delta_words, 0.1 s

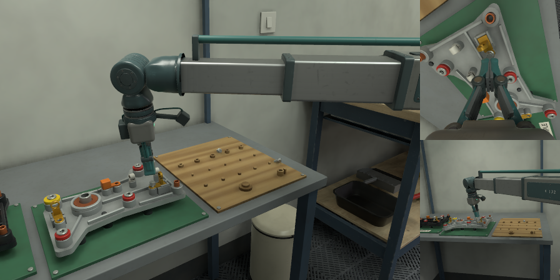R -147 359 693, 5 99 10, 16 9 -98, 0. Base. Camera 464, -1 38 92, 100 1 0

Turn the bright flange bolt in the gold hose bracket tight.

R up 1 away 1 tipnear 2 ccw 30 tipright 2 B500500500
